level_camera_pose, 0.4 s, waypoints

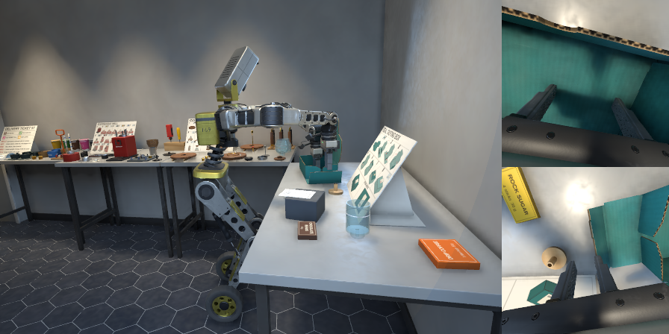R 325 319 1276, 0 100 0, 2 0 100, 30. L 333 403 1561, 0 100 0, 4 0 100, 91. Base. Camera 418, -1 23 97, 100 6 0
R581580569500600500502500600030 L583601640500600500504500600091 B500500500

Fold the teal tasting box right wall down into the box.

R581597565499600500503500600030 L583604640500600500504500600091
